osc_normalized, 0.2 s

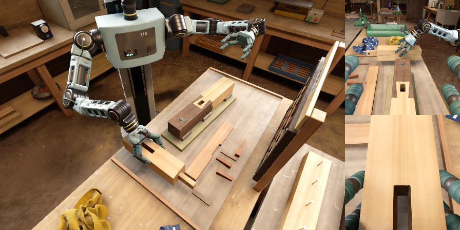R 618 -101 112, 58 34 -74, 49 -87 -2, 68, tips 19 -42 131, 19 42 131, -19 42 131, -19 -42 131. L 379 387 349, 40 -91 -13, -91 -41 3, 95, tips 19 56 131, 19 -55 131, -19 -55 131, -19 55 131. Base. Camera 1024 -178 807, -62 25 -75, 38 93 0

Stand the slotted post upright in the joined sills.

[-0.032, 0.064, 0.143, 0.109, 0.113, -0.062, 0.04, 0.000, 0.000, 0.000, 0.000, 0.000, 0.000, 0.000, 0.000, 0.000, 0.000, 0.000, 0.000, 0.000, 0.000, 0.000, 0.000, 0.000, 0.000, -0.71, 0.000, 0.000, 0.000, 0.000, 0.000, 0.000, 0.000, 0.000, 0.000, 0.000, 0.000, 0.000, 0.000, 0.000, 0.000]
